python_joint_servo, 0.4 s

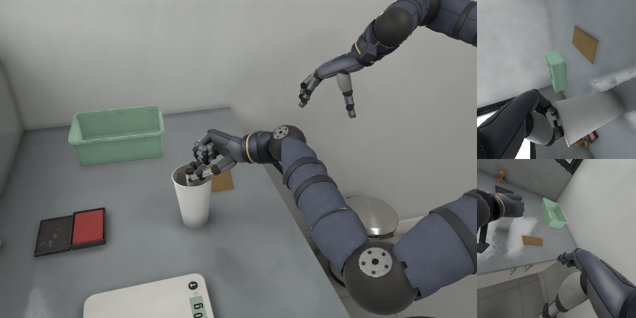R joints 98 19 -87 109 -118 93 -91, 504 11 1082, 0 0 -100, 100 0 0, 96, tips 15 -12 123, 21 106 124, 4 106 125, -13 107 122, -28 104 102. L joints 54 42 -60 97 3 -60 -3, 700 280 993, 59 66 -46, -75 66 -2, 6, tips 15 -32 125, 16 -59 126, 7 -45 63, -10 -43 56, -22 -42 51. Torso joints 710. Camera 277 830 1486, 41 -72 -55, -87 -49 1
right.servo_j([1.717, 0.331, -1.514, 1.911, -2.051, 1.622, -1.588])
right.gripper.move(0.096)
right.move_thumb(0.015, -0.012, 0.123)
right.move_index(0.021, 0.106, 0.124)
right.move_middle(0.004, 0.106, 0.125)
right.move_ring(-0.013, 0.107, 0.122)
right.move_little(-0.028, 0.104, 0.102)
left.servo_j([0.942, 0.738, -1.047, 1.684, 0.059, -1.040, -0.057])
left.gripper.move(0.006)
left.move_thumb(0.015, -0.032, 0.125)
left.move_index(0.016, -0.059, 0.126)
left.move_middle(0.007, -0.045, 0.063)
left.move_ring(-0.010, -0.043, 0.056)
left.move_little(-0.022, -0.042, 0.051)
torso.move(0.710)

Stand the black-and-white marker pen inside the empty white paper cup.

left.gripper.move(0.014)
left.move_thumb(0.015, -0.025, 0.125)
left.move_index(0.015, -0.067, 0.126)
left.move_ring(-0.010, -0.043, 0.057)
